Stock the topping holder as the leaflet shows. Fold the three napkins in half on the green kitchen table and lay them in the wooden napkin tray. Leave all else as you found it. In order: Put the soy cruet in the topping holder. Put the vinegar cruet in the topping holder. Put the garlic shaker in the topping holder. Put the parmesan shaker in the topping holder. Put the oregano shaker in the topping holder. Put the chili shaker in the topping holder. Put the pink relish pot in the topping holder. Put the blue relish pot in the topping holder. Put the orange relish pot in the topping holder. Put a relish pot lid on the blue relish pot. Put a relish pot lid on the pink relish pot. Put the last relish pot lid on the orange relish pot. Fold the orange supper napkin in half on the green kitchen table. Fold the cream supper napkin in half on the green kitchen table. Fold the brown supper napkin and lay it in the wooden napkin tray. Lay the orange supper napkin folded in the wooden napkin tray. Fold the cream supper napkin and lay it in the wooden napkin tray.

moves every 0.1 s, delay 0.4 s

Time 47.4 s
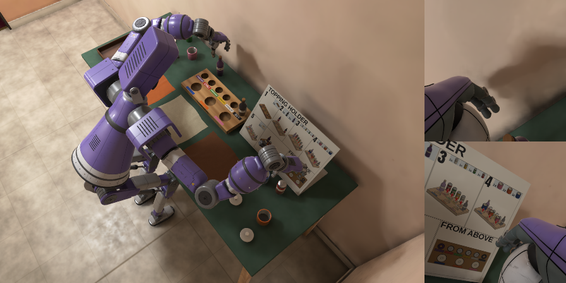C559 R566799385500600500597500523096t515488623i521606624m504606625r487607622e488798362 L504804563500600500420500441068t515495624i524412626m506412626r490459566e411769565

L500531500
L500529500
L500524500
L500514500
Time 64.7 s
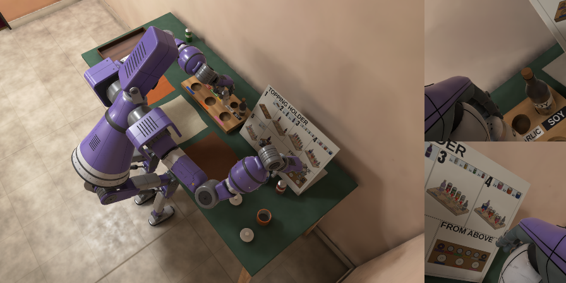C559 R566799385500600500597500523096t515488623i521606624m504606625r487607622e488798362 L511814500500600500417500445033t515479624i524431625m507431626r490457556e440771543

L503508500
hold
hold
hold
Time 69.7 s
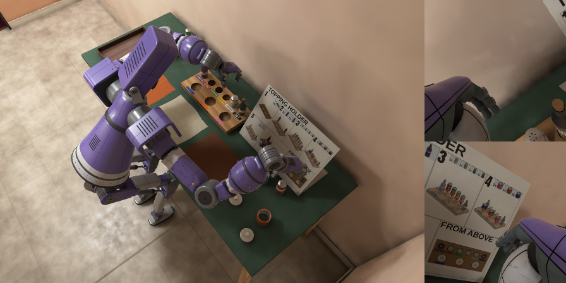C559 R566799384500600500597500523096t515488623i521606624m504606625r487607622e488798362 L514800508501600499418500443065t515493624i523414625m507413626r490460566e438765543

L468499531500496501500
L467499532500497501500
L468499531501497501500
L468499532501496501500e463502519
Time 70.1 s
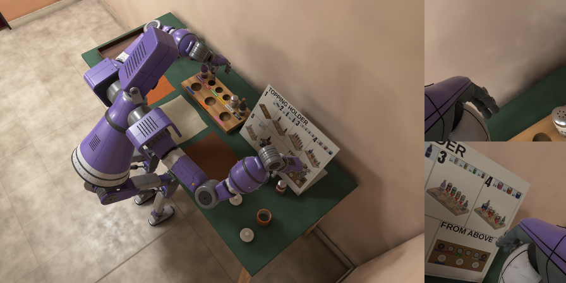C559 R566799385500600500597500523096t515488623i521606624m504606625r487607622e488798362 L500800522501600499421500438065t515493624i523414625m507413626r490460566e424765557

L467499532500496500500e460501517
L466499533500496500500e458503515
L467500533500496501500e459505512
L470502534500496501500e461505509
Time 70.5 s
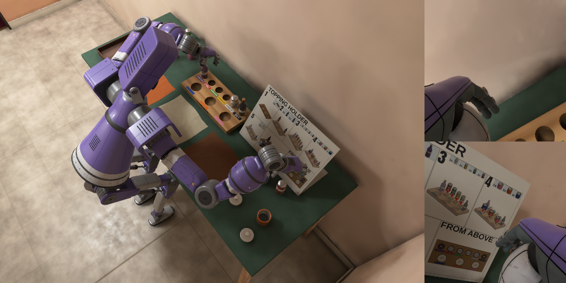C559 R566799384500600500597500523096t515488623i521606624m504606625r487607622e488798362 L486799535501600500424501434065t515493624i523414625m507413626r490460566e409767566

L471503534500497501500
L472504535500497500500
L472504535500496500500
L473504534500496500500
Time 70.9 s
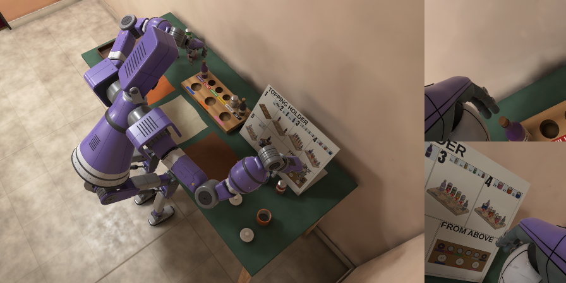C559 R566799385500600500597500523096t515488623i521606624m504606625r487607622e488798362 L472799550501600500428500430065t515493624i523414625m507413626r490460566e391769571

L474504533500497501500
L475504533500497500500
L475504532500497500500
L475505531500497500500
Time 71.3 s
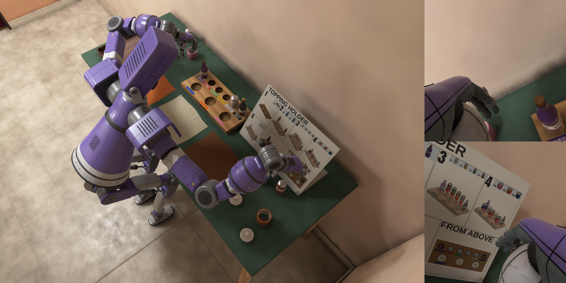C559 R566799385500600500597500523096t515488623i521606624m504606625r487607622e488798362 L462801563501600500432500427065t515493624i523414625m507413626r490460566e379772573

L476504529501497500500e473500495
L477503529501497500500
L478503528500497500500
L479505526500497500500
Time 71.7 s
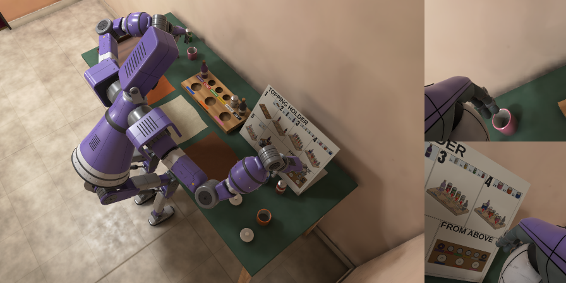C559 R566799385500600500597500523096t515488623i521606624m504606625r487607622e488798362 L451803576501600499435500424065t515493624i523414625m507413626r490460566e364775572

L481506524500497500500
L485511519500497500500
L490517514
L495524507
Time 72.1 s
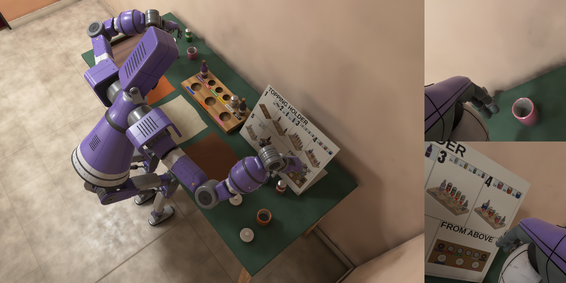C559 R566799384500600500597500523096t515488623i521606624m504606625r487607622e488798362 L441804588501600500438500422065t515493624i523414625m507413626r490460566e354776569

L498526502
L500518500
hold
hold
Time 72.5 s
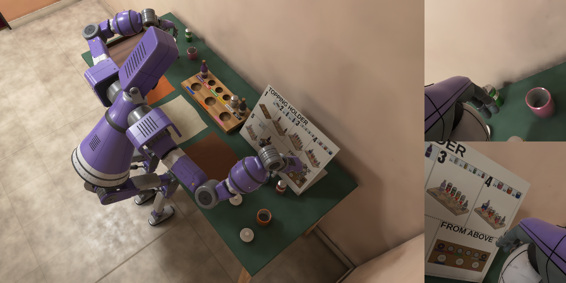C559 R566799385500600500597500523096t515488623i521606624m504606625r487607622e488798362 L436810595501600500440500420065t515493624i523414625m507413626r490460566e348778567

hold
L500508500
L500517500
L499522500
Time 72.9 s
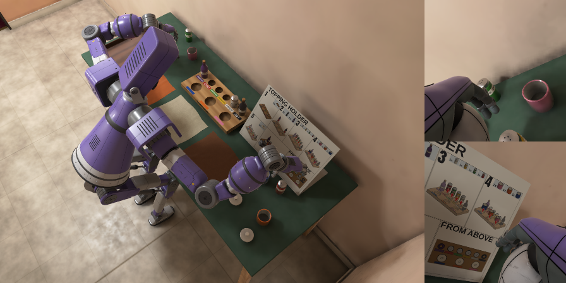C559 R566799385500600500597500523096t515488623i521606624m504606625r487607622e488798362 L436816596501600500440500420065t515493624i523414625m507413626r490460566e346779566

L499523500
L500523499500500501500
L500520499
L500512500
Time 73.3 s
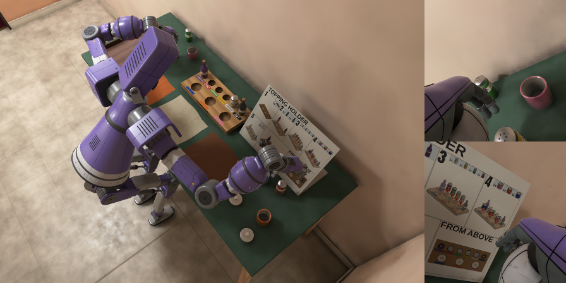C559 R566799385500600500597500523096t515488623i521606624m504606625r487607622e488798362 L436820596500600500440500420065t515493624i523414625m507413626r490460566e346779566

hold
L500500500
hold
Lt500497500i500503500m500503499
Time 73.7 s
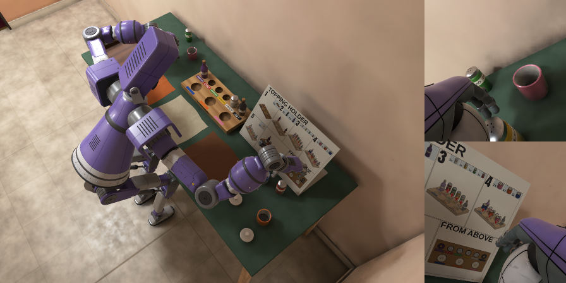C559 R566799385500600500597500523096t515488623i521606624m504606625r487607622e488798362 L435830595499600500440500420065t515493624i523414625m507413626r490460566e346781566

Lt500491500i500509500m500509500
Lt500488500i500512500m500512500
Lt500489500i500512500m500512500
Lt500490500i500511500m500512500
Lt500492500i500505500m500505500
Lt500502500i500501500m500501500
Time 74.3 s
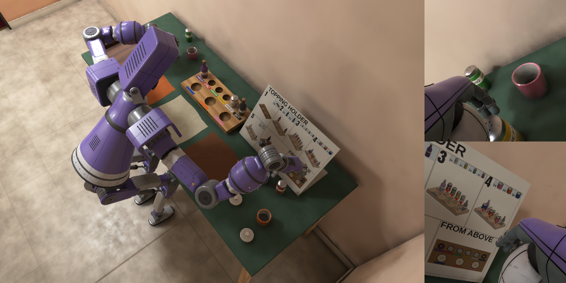C559 R566799385500600500597500523096t515488623i521606624m504606625r487607622e488798362 L435830596500600500440500420058t515490624i523417625m507416625r490460566e346781566

Lt501494498i500503499m499503498r500500499
Lt502485496i499507498m499508497r500500497
Lt502479495i499510498m499510497
Lm500509497r500500497
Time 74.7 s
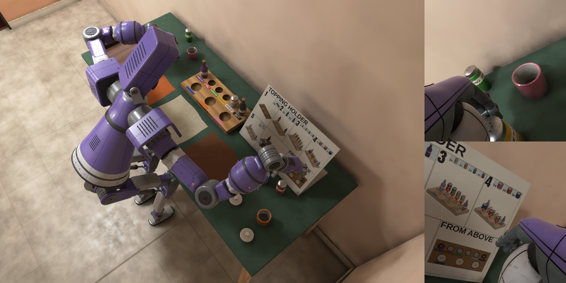C559 R566799385500600500597500523096t515488623i521606624m504606625r487607622e488798362 L436830596500600500440500420035t515479625i524429626m507429626r490460566e346781566

Lt501479495i499511498m500511497r500500497
Li499511497
Lr500500497
hold
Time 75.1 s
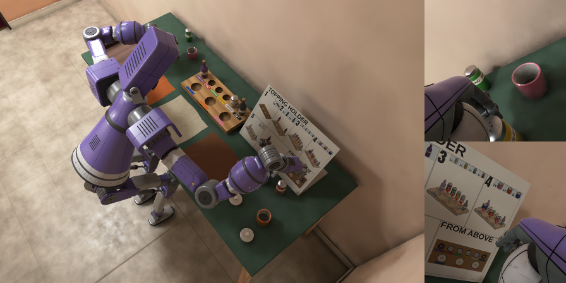C559 R566799385500600500597500523096t515488623i521606624m504606625r487607622e488798362 L436830595500600500440500420033t515478624i524430625m506430625r490460563e346781566

L500498500t502479495r500499497
L500488500
L500476500
L500471499r500499499
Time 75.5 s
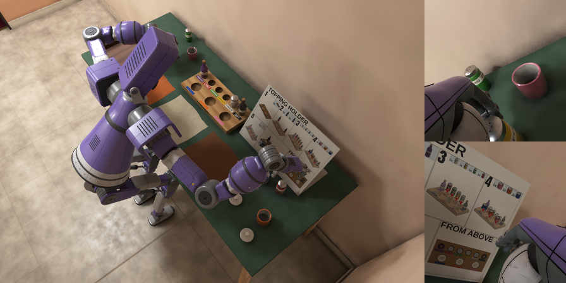C559 R566799385500600500597500523096t515488623i521606624m504606625r487607622e488798362 L436830595500600500440500420033t515478624i524431625m506430625r490460559e346781566

L501471498
L503476493
L506482487500502500500r500499499
L510490478500503500500
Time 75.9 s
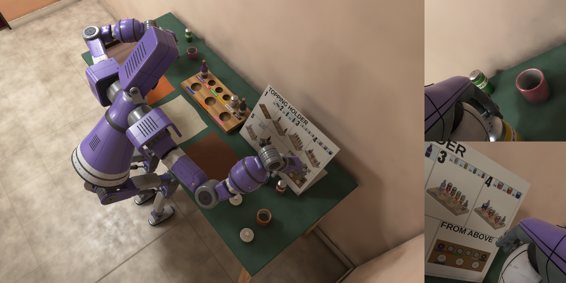C559 R566799385500600500597500523096t515488623i521606624m504606625r487607622e488798362 L435823596500600500440500420033t515478624i524431625m506430625r490459557e346780566

L512496472500503500500e508497504
L513499469500504500500e509496504
L514500467500504500500e511497505
L514500466500504500500
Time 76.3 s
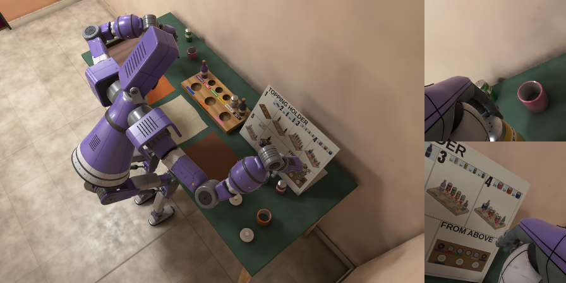C559 R566799385500600500597500523096t515488623i521606624m504606625r487607622e488798362 L437815592500600500439500421033t515478624i524431625m506430625r490457556e347779567

L515500464500505500500
L515499465500505500500
L515500463499505500500
L516500462499504500500
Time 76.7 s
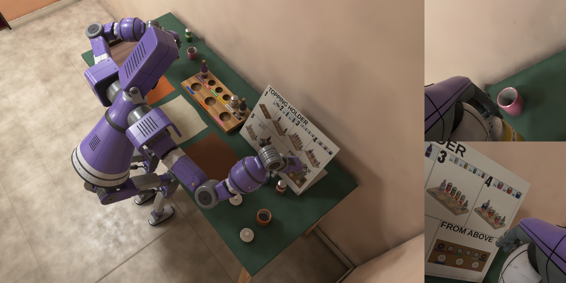C559 R566799385500600500597500523096t515488623i521606624m504606625r487607622e488798362 L443814578500600500435500424033t515478624i524431625m506430625r490457556e351778568

L516499461500504500500e530494506
L516499460500505500500
L517499460500505500500
L519500462499505500500
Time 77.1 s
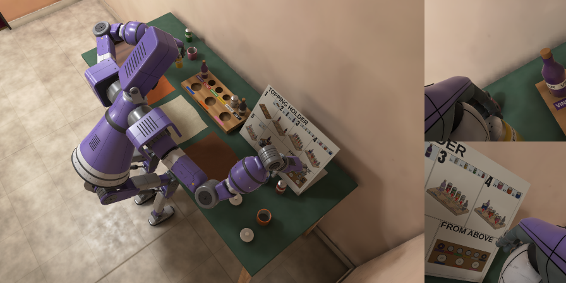C559 R566799385500600500597500523096t515488623i521606624m504606625r487607622e488798362 L449814563500600500430500429033t515478624i524431625m506430625r490457556e360778571

L522500463499505500500
L525500464500504500500
L528499466500504500500e549495493
L528500467500504500500e545492491
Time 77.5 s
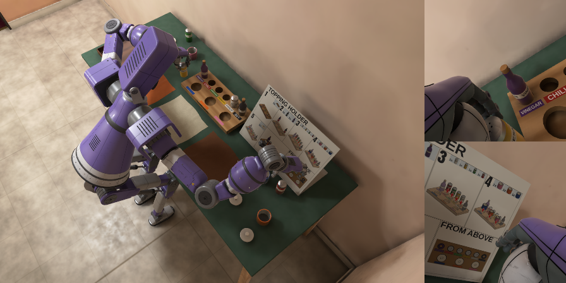C559 R566799384500600500597500523096t515488623i521606624m504606625r487607622e488798362 L456814546500600501425500433033t515478624i524431625m506430625r490457556e374776573

L527499468500504500500
L526500468500504500500
L526500470500503500500
L526500472499503500500
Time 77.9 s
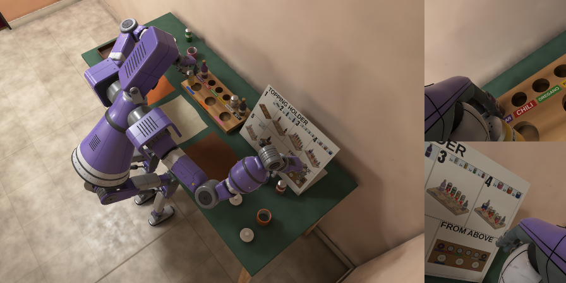C559 R566799385500600500597500523096t515488623i521606624m504606625r487607622e488798362 L467814531500600500421500438033t515478624i524431625m506430625r490457556e393775572

L527500476499503499500
L529500484500503499500
L532501492e521496486
L533501499e517497488
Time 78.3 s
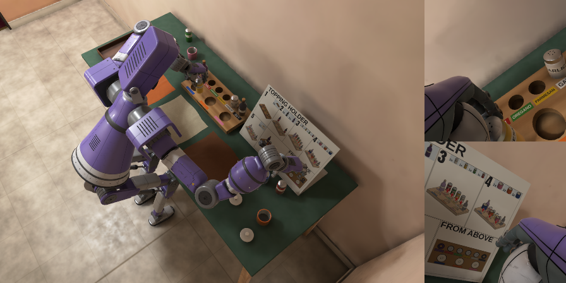C559 R566799385500600500597500523096t515488623i521606624m504606625r487607622e488798362 L479814517499600500418499443033t515478624i524431625m506430625r490457556e415773564

L533500502
L532500503
L531501502
L529503502
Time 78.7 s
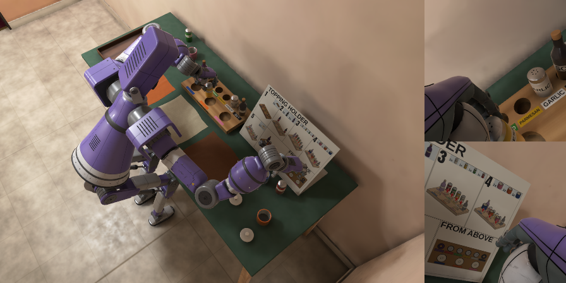C559 R566799385500600500597500523096t515488623i521606624m504606625r487607622e488798362 L492814512500600500417500445033t515478624i524431625m506430625r490457556e425773558

L526505502
L519511502
L512515501
L505511501
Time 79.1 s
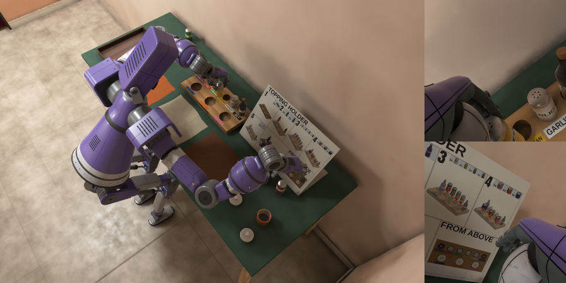C559 R566799385500600500597500523096t515488623i521606624m504606625r487607622e488798362 L504815513499600500417500445033t515478624i524431625m506430625r490457556e430773554

hold
hold
hold
hold
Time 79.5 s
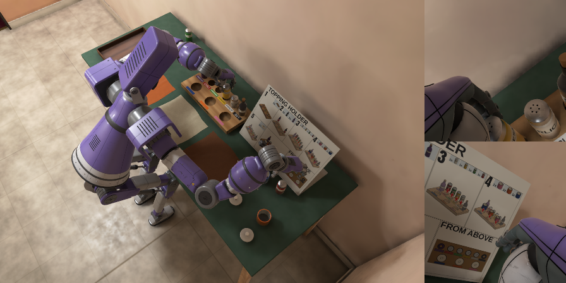C559 R566799385500600500597500523096t515488623i521606624m504606625r487607622e488798362 L511820514500600500417500445033t515478624i524431625m506430625r490457556e434777550

L500502500
L500504500500499501500
L500506500e501499499
L500506500
L500506500
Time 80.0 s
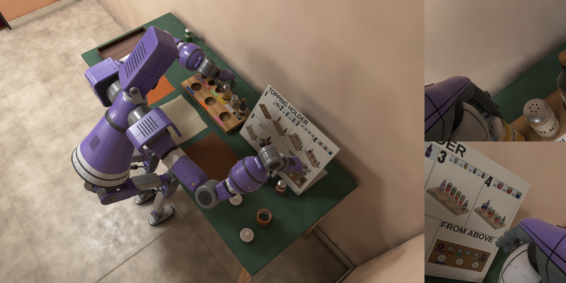C559 R566799385500600500597500523096t515488623i521606624m504606625r487607622e488798362 L511820514500600500417500445033t515478624i524431625m506430625r490457556e434777550

L500507500
L500507500
L500507500
L500506500
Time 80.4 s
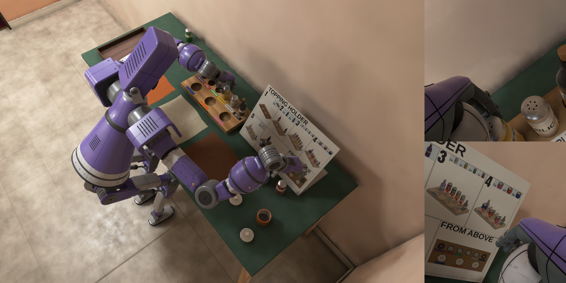C559 R566799385500600500597500523096t515488623i521606624m504606625r487607622e488798362 L511823514499600500417499444033t515478624i524431625m506430625r490457556e434777550

L500505500
L499503500
hold
L500500500
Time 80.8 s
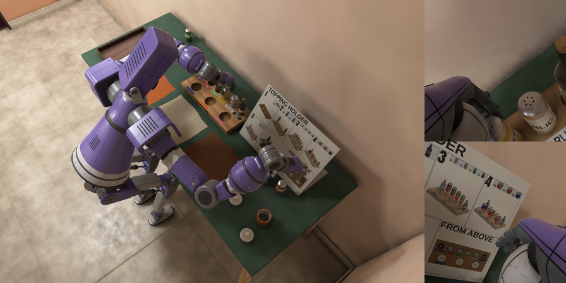C559 R566799385500600500597500523096t515488623i521606624m504606625r487607622e488798362 L511826514499600500417499444033t515478624i524431625m506430625r490457556e434779550

hold
Lt501484496i498508498m500508497
Lt500495499i499503499m500503499
Lt500501500i500499500m500499500
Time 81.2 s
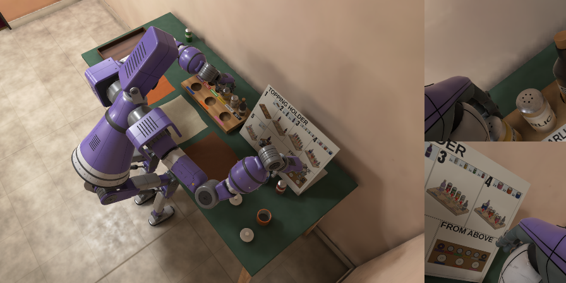C559 R566799385500600500597500523096t515488623i521606624m504606625r487607622e488798362 L511827514499600500417499444033t515478624i524431625m506430625r490457556e434780550

Lt500501500i501499500
Lt500501500i500498500m500498500
Lt500502500i500498500m500498500
Lt500505500i500494500m500493500r500501502
Lt500510500i500489500m500489500r500501505
Lt500511500i500487500m500487500r500501505
Lr500501506
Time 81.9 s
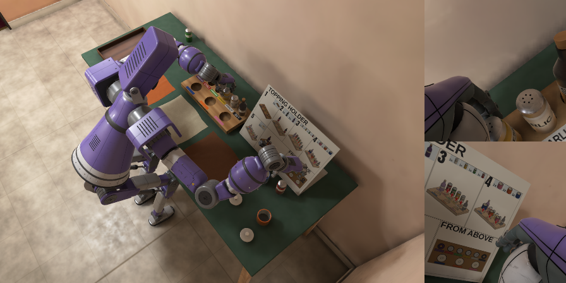C559 R566799385500600500597500523096t515488623i521606624m504606625r487607622e488798362 L511827514499600500417499444037t514481624i524429625m506429625r490457556e434780550

Lr500501505
Lt501501500m500499500r500501504
Li500499500
Lr500500501
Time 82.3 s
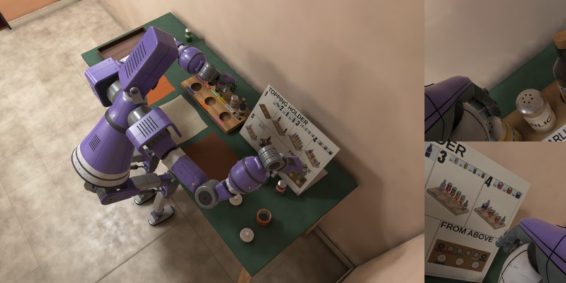C559 R566799385500600500597500523096t515488623i521606624m504606625r487607622e488798362 L511827514499600500417499444057t514489624i524418625m506418625r490458560e434780550

Lr500500501
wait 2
L500488500
L500475500
L500468500
L500468500e499480499
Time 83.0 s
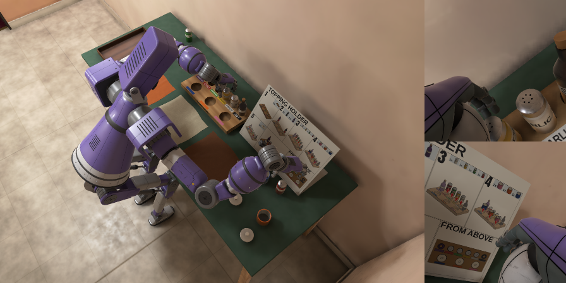C559 R566799385500600500597500523096t515488623i521606624m504606625r487607622e488798362 L511827514499600500417499444065t515493624i524414625m506413625r490460566e434780550

L500468500
L500468500
L498470502
L495474506
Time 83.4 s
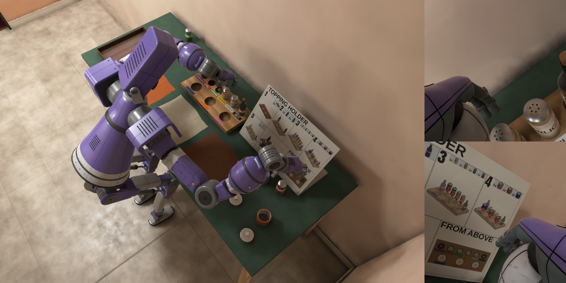C559 R566799385500600500597500523096t515488623i521606624m504606625r487607622e488798362 L511818514499600500417500444065t515493624i524414625m506413625r490460566e434776550

L490481515500497500500
L485488522500495500500
L481495527500493500500e481496516
L479498530500493500500e477498518
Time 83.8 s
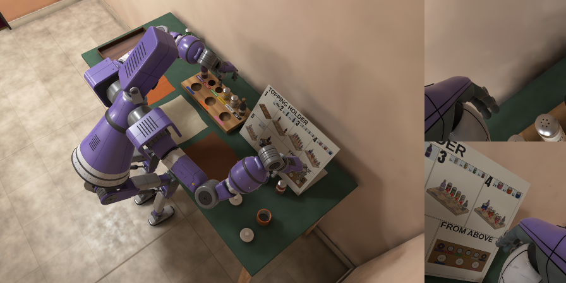C559 R566799384500600500597500523096t515488623i521606624m504606625r487607622e488798362 L511805514499600500417499444065t515493624i524414625m506413625r490460566e434768549

L477499532500493500500e475501519
L476499533500493500500e474501518
L475499534500492500500
L475499534500492500500
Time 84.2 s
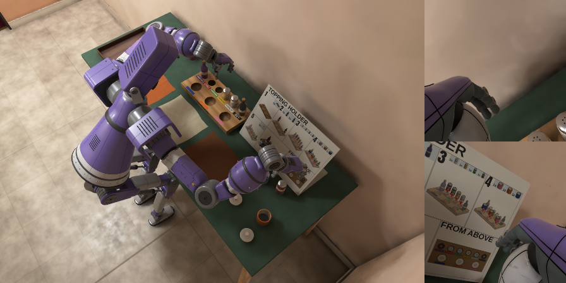C559 R566799385500600500597500523096t515488623i521606624m504606625r487607622e488798362 L505799522499600500421500439065t515493624i524414625m506413625r490460566e428766554

L475499536500492500500
L475499537500492500500
L477500538500491500500e471501512
L479501539500491500500
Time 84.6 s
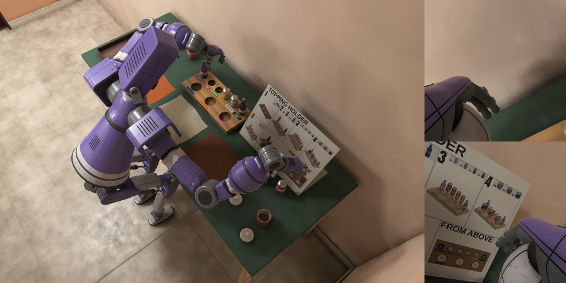C559 R566799385500600500597500523096t515488623i521606624m504606625r487607622e488798362 L495799536500600500428500431065t515493624i524413625m506413625r490460566e417766562

L483502541500490500500
L486503542500490501500
L487504544500490501500
L487503544500490500500e483502504
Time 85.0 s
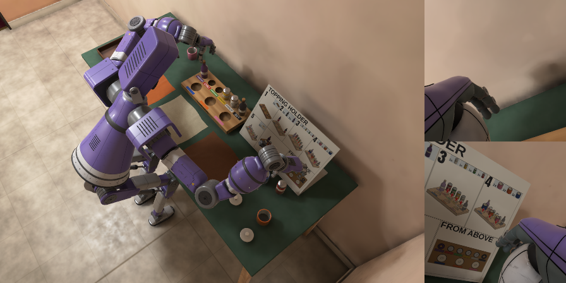C559 R566799385500600500597500523096t515488623i521606624m504606625r487607622e488798362 L484799554501600500438500422065t515493624i524413625m506413625r490460566e401768569

L486504543501490500500e485500503
L486504542501490500500
L487504541500490500500
L488503541500490500500
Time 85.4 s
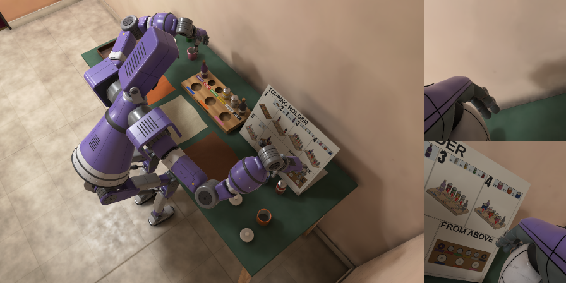C559 R566799384500600500597500523096t515488623i521606624m504606625r487607622e488798362 L478800572500600499450499414065t515493624i524413625m506413625r490460566e394770571

L488503540501491500500
L488504539501491500500
L488504538500491500500
L489503537500491500500e499499500
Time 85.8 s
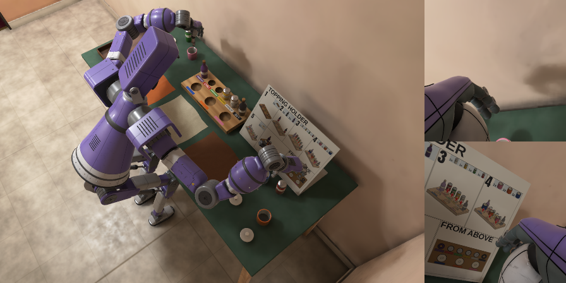C559 R566799385500600500597500523096t515488623i521606624m504606625r487607622e488798362 L472801590500600499463499407065t515493624i524413625m506413625r490460566e389771572

L489503536501492500500e501498500
L489502535501492500500e500499499
L489503533501492500500
L490503533501492499500
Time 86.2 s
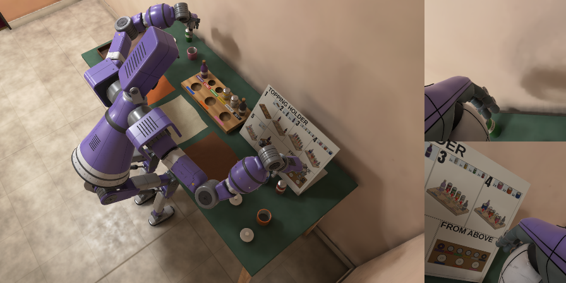C559 R566799385500600500597500523096t515488623i521606624m504606625r487607622e488798362 L467803606500600499476499403065t515493624i524413625m506413625r490460566e388772572

L491505531500492500500
L492506527500493500500
L494511522501495500500
L495517515501497500500
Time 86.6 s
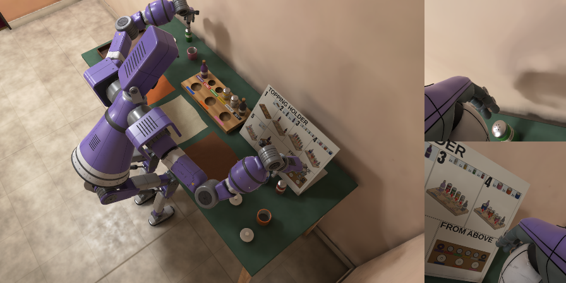C559 R566799384500600500597500523096t515488623i521606624m504606625r487607622e488798362 L463804621500600500487500401065t515493624i524413625m506413625r490460566e390772572

L498523508
L499525503
L500517500
hold
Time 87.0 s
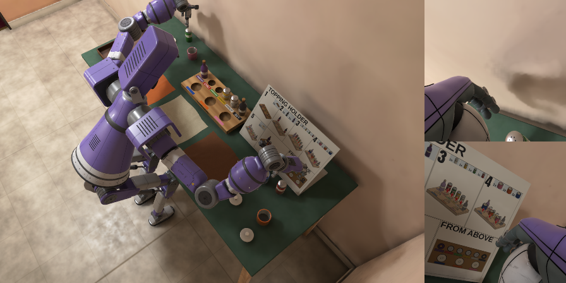C559 R566799385500600500597500523096t515488623i521606624m504606625r487607622e488798362 L460807631500600500496500400065t515493624i524413625m506413625r490460566e392773572

hold
hold
L500508501
L500517501500499500500
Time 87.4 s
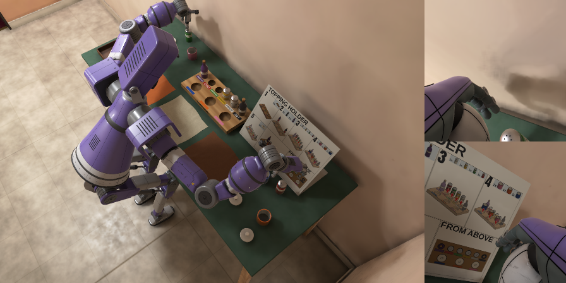C559 R566799385500600500597500523096t515488623i521606624m504606625r487607622e488798362 L459816633500600500497500400065t515493624i524413625m506413625r490460566e392777572

L500523501e497506500
L500524501
L499522501
L500518501
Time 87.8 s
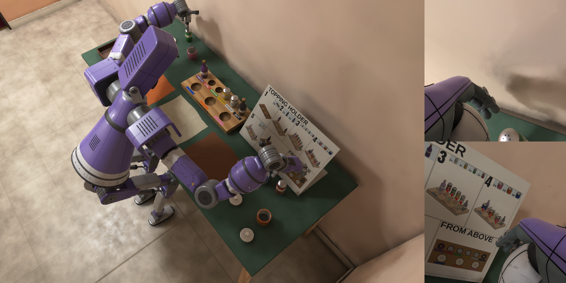C559 R566799384500600500597500523096t515488623i521606624m504606625r487607622e488798362 L459817633500600500497500400065t515493624i524413625m506413625r490460566e392778572

L500512501
hold
hold
hold
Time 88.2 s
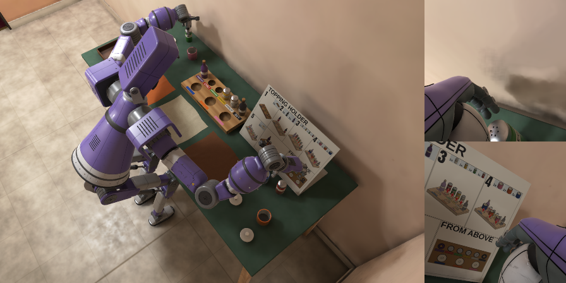C559 R566799385500600500597500523096t515488623i521606624m504606625r487607622e488798362 L459827633500600500498500400065t515493624i524413625m506413625r490460566e392781572

Lt500494500i500506500m500506500
Lt500488500i500512500m500511500
Lt500488500i500512500m500512500
Lt500489500i500512500m500512500
Lt500490500i500505500m500505500
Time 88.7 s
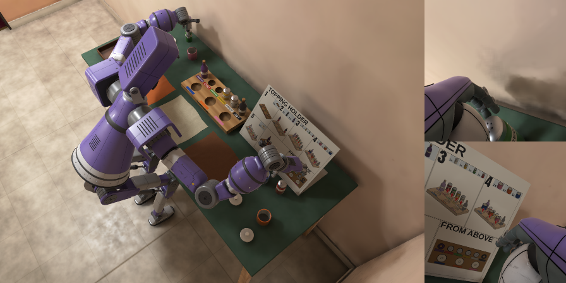C559 R566799385500600500597500523096t515488623i521606624m504606625r487607622e488798362 L459830633500600500498500400062t515492624i524415625m506415625r490460566e392782572

Lt500498500i500505500m500505500
Lt500499500i499502500m500503499
Lt501491498i499506499m500507498r500500498
Lt502481495i499509497m500509496r500500497
